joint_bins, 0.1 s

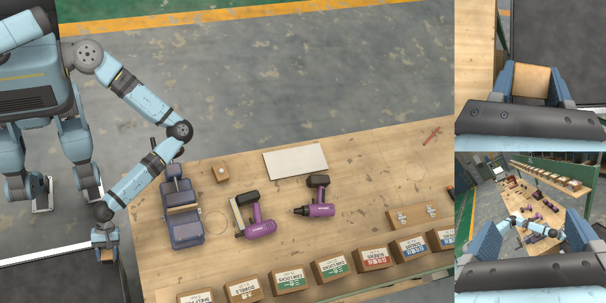R joints 86 21 -19 123 -101 77 38, 383 -92 849, 38 92 -7, 92 -39 -11, 94. L joints 63 44 -81 101 28 -56 -115, 694 228 228, 73 -10 -68, -12 -99 1, 45. Torso joints 477. Camera 1060 315 1891, -37 24 -90, 25 95 16

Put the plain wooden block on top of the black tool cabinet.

128 128 128 128 128 128 128 255 127 121 127 122 126 128 129 94 128
